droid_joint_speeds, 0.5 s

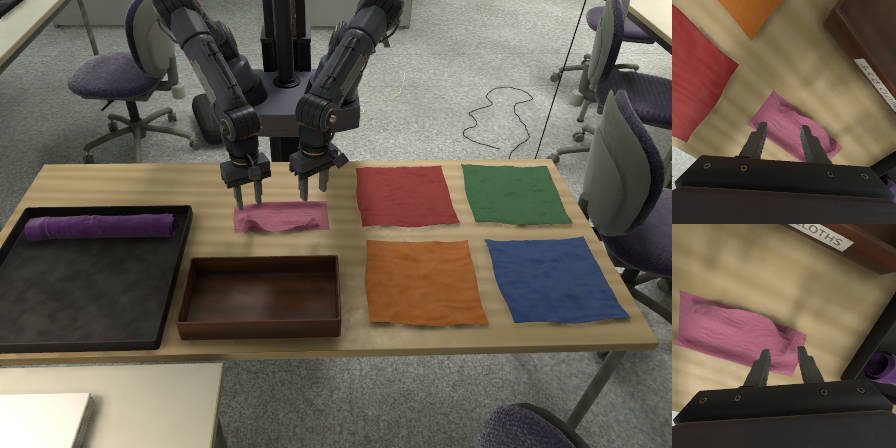R joints -11 54 6 81 -31 54 9, 545 -79 84, 2 -1 -100, 44 -90 2, 38. L joints -6 53 14 75 -31 65 -111, 554 83 122, -4 -4 -100, 60 -80 0, 47. Torso joints 472. Base. Camera 1567 88 927, -74 4 -67, 4 100 1

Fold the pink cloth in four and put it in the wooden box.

[-0.03, 0.05, -0.10, -0.09, 0.12, 0.00, 0.36, 0.72, 0.03, 0.12, 0.13, -0.22, -0.08, 0.22, -0.64, 0.60, 0.000, 0.000, 0.000, 0.000]
